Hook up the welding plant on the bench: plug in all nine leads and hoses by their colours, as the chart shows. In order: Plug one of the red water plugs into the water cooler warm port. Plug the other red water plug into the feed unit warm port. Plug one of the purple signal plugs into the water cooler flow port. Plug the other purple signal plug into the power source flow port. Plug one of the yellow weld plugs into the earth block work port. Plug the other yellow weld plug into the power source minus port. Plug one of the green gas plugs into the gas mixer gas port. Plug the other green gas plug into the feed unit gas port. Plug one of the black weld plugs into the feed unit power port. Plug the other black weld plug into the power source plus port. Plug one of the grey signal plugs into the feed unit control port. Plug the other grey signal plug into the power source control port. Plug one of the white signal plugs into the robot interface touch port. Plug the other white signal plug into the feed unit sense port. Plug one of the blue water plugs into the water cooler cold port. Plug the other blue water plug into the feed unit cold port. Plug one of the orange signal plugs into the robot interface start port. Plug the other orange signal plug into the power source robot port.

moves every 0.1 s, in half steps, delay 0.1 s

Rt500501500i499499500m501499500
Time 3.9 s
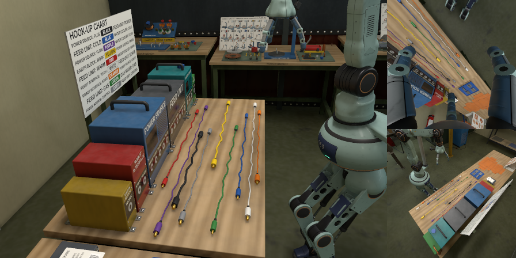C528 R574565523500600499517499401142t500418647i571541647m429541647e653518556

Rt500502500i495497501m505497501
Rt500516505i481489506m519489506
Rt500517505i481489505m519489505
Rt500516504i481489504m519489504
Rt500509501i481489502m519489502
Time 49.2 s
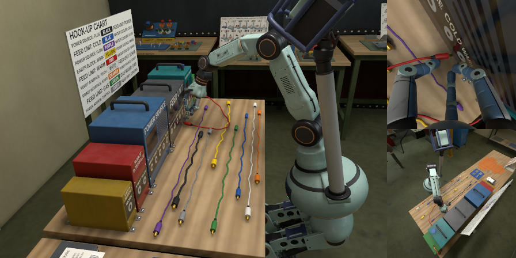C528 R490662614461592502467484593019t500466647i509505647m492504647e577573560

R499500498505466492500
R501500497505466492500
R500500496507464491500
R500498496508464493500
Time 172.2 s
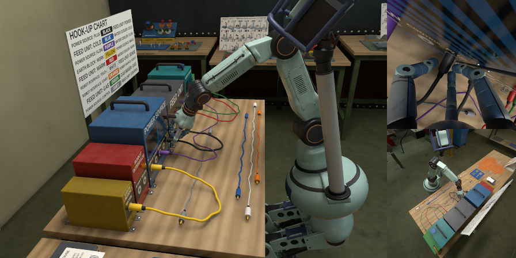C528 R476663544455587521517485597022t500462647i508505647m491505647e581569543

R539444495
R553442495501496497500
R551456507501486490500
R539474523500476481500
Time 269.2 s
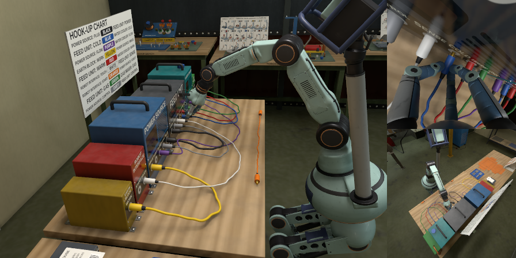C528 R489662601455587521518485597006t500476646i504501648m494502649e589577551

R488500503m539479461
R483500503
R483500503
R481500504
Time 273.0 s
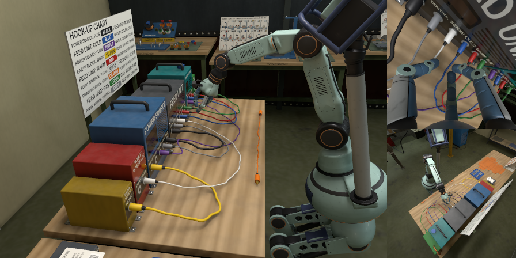C528 R505648586451586513499485599021t500464646i508505646m491505647e611566540

R541498420499464498500
R541498420499464498500
R541498417499464498500
R541500417499464498500
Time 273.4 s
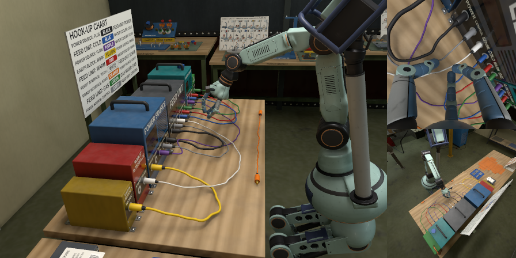C528 R513647570450586501476484596021t500464646i508505646m491505647e619564536

R540504415497462499500
R540506415497462499500
R541508417499462498500
R543510416499462498500
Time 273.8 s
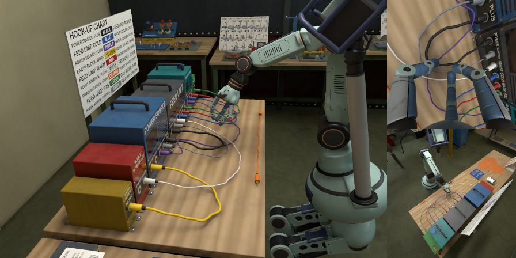C528 R524648550452586486448485584021t500464646i508505646m491505647e632563532

R542512414499464498500
R540514415499464498500
R540516415497462499500
R540518415497462499500
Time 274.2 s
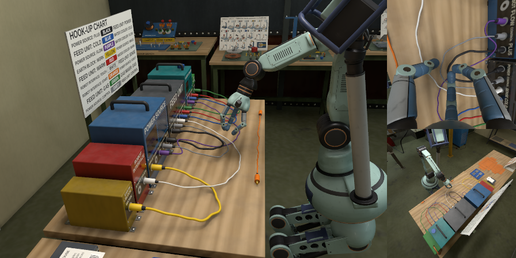C528 R533651531458587474427485567021t500464646i508505646m491505647e639562533

R542520414499462498500
R542522414499464498500
R539522414497464499500
R543524412497462499500
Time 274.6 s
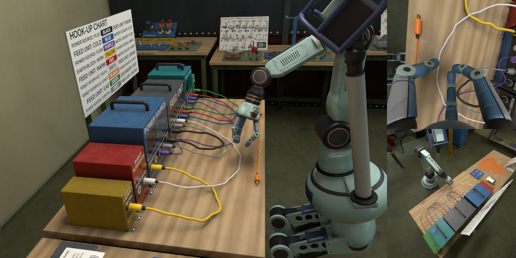C528 R543655512467587463412485544021t500464646i508505646m491505647e642563538

R542526414500462500500
R535530423500466500500
R531538435497472499500
R518542464497484499500
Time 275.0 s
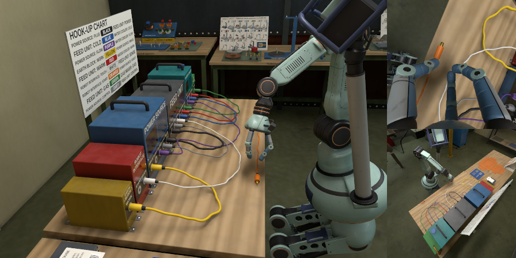C528 R552662495477587456403484520021t500464646i508505646m491505647e638563542

R506540487
R501524497
hold
hold
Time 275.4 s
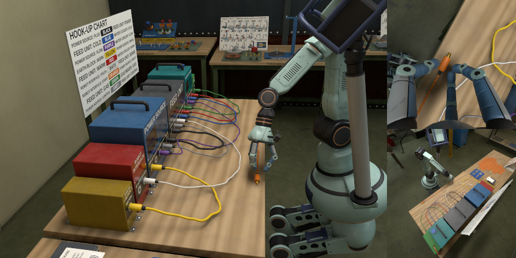C528 R554668491479587454402485516021t500464646i508505646m491505647e634563542

hold
hold
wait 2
R492514502501502497500
R487530505500504496500
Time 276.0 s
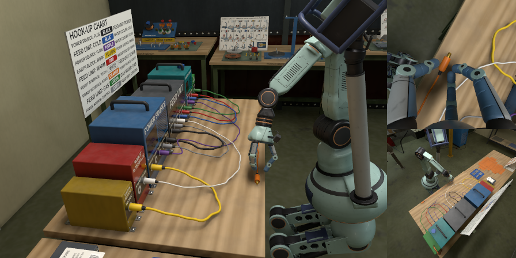C528 R554668491479587454402485516021t500464646i508505646m491505647e634563542

R490536503
R497536502
R499528503500500500500
R500520500
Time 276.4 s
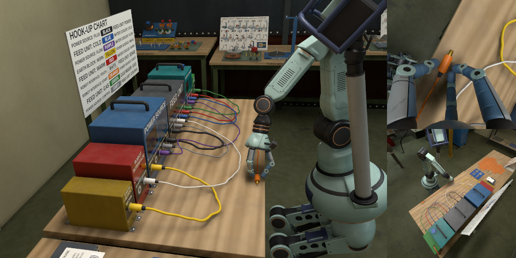C528 R552677492480587454402487518021t500464646i508505646m491505647e625563539

hold
R500504500
Rt500499501
Rt500498502
Rt500504501i496498500m505498500
hold
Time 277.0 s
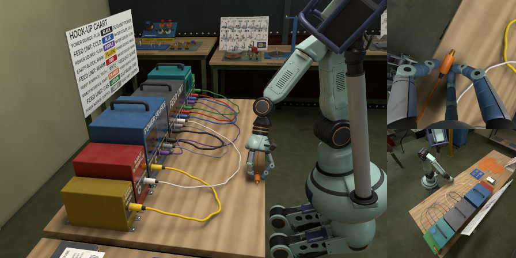C528 R552677492481587454402488518020t500465647i508505647m491505647e625563539

Rt500505500i496498500m505498500
Rt500506499m503498499
Rt500506500i496498499
Rt500505500
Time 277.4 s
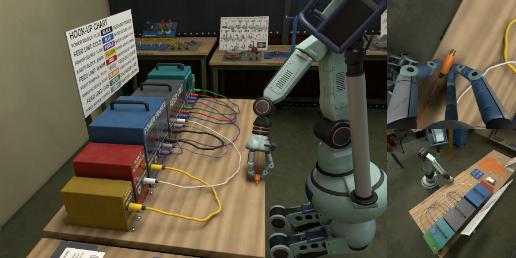C528 R552677492481587454402488518014t500470646i507503648m494503648e625563539

Rt500505498i491495494m510495494
Rt500516493i478488483m523487483
R497500499t500526487i467482470m534481469
R500480500t500528486i466482466m536481465
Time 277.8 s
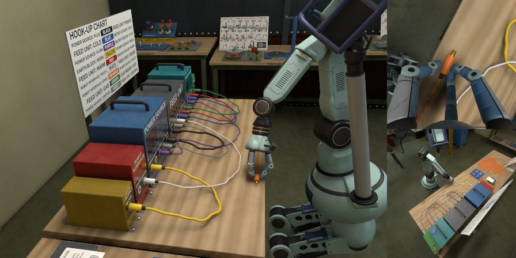C528 R552678492481587454402488518009t500473645i505501646m495502647e624563539

R497458499t500525488i468483470m533482469
R481440495500508500500t500519492i474487479m527486478
R457432491500516500500
R432438487500524500500
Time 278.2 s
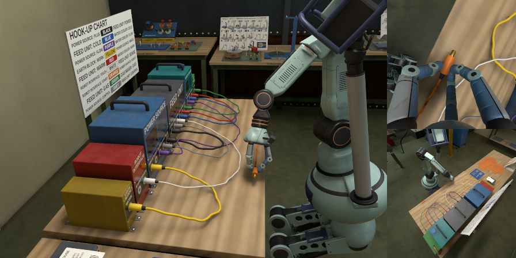C528 R549668491479587455403487522009t500473645i505501646m495502647e629563540

R416450485500530500500
R408456483499532503500t500520491i473486477m529485476
R407456481499534503500t500523490i470484473m531483472
R410458482500534500500t500525488i467483469m534482468
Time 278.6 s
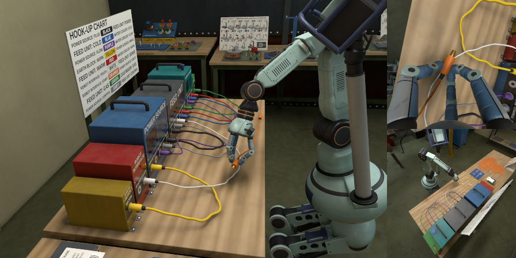C528 R530656488469587461410487542009t500473645i505501646m495502647e624563540

R408458483501534502500t500527487i466482467m535481466
R409460480499534503500
R411462476499536503500
R417470475499538503500
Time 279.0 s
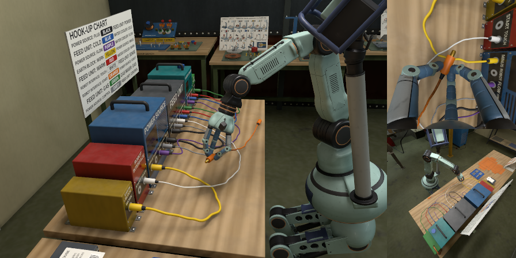C528 R507646483459587473427487567008t500474645i505501646m495502647e609567534

R425478473499538503500
R431486471499538503500
R438494470499538503500
R445502467501538502500
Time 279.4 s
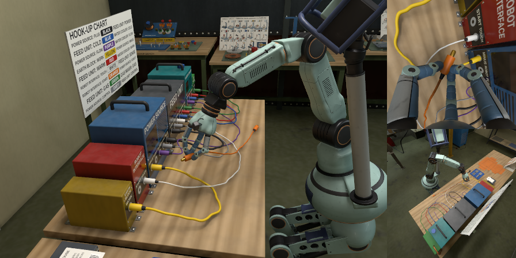C528 R493643478453587484446487583008t500474645i505501646m495502647e599570528

R452508466501538502500
R460516464499538503500
R466524462499538503500
R472530461501538502500t500524489i468483471m533482470
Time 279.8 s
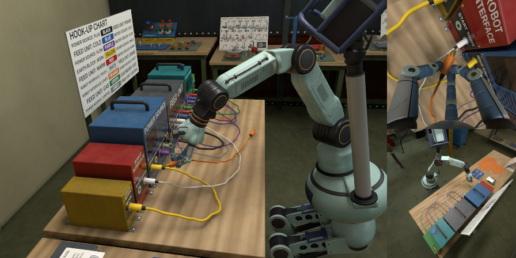C528 R482646470450587500475486596008t500474645i505501646m495502647e586579516

R475534459501538502500t500521491i471485475m530483474
R477536458501538502500t500518492i474487479m527485478
R476536461500538500500
R472540465500534500500
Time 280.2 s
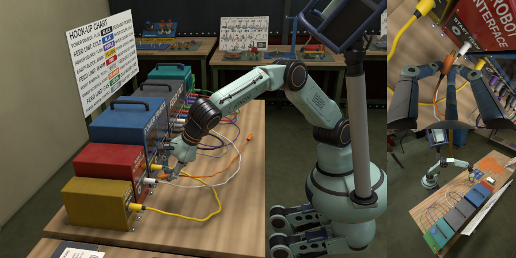C528 R478653462452587513500485599009t500474645i505501646m495502647e579588507

R466544471501528502500
R466540486501516502500
R469534500t500521491i471485475m530484474
R481520504498502501500t500518493i474486479m527485478
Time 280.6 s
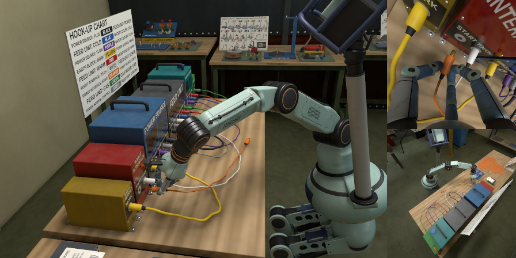C528 R471661458455587522518485597009t500474645i505501646m495502647e570602496

hold
Rt500518492
R500498500i474487479
hold
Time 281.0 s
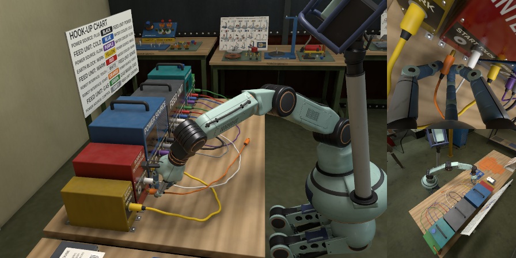C528 R469663458455587521518486597009t500473645i505501646m495502647e568605495

hold
hold
R486498504
R474498507
R472500508
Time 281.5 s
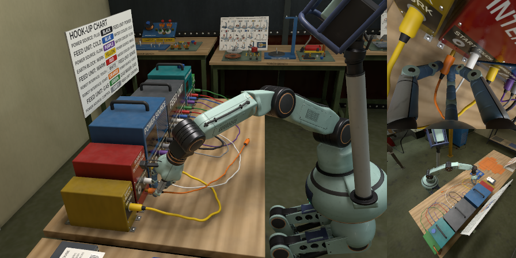C528 R466663459455587521518486597009t500473645i505501646m495502647e566608495

R478500506
R486500504
R489500502
hold
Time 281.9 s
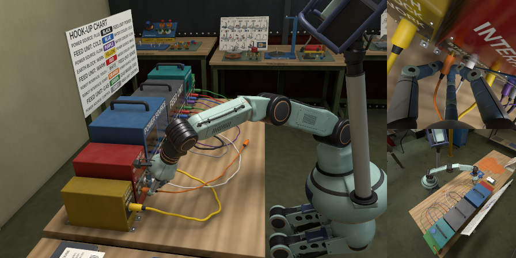C528 R463663459455587521518486597009t500473645i505501646m495502647e564613494

Rt500520491i473486477m529485476
Rt500523489i470484473m532483471
Rt500525487i467483469m534481467
Rt500526486i466482467m535481465
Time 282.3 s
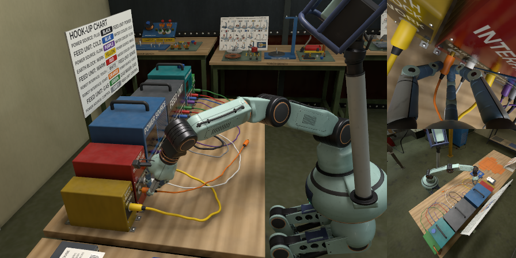C528 R463663459455587521518486597008t500474645i505501646m495502647e563613494

R497500502t500526487
R492500502
R488500503
R483500503
